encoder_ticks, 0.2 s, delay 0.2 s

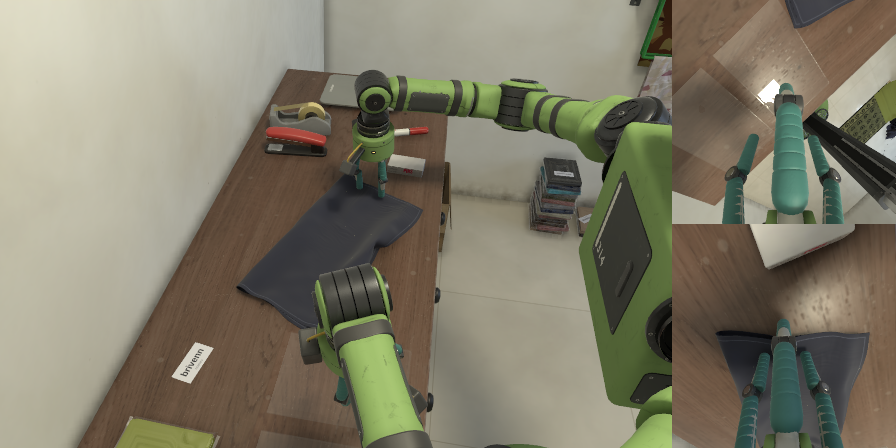R joints 46 61 -41 87 65 -101 97, 466 -442 28, -5 -10 -99, -99 -13 6, 48. L joints 85 50 -81 117 -82 78 -125, 421 105 132, 0 -34 -94, -21 -92 33, 75. Torso joints 671. Camera 371 559 769, 13 -75 -65, -98 -18 1
2573,2741,1577,3035,2783,897,3153,48,3017,2616,1132,3379,1113,2938,621,75,671

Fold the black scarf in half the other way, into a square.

2629,2747,1597,3051,2803,820,3153,50,3017,2615,1131,3379,1112,2938,621,75,671
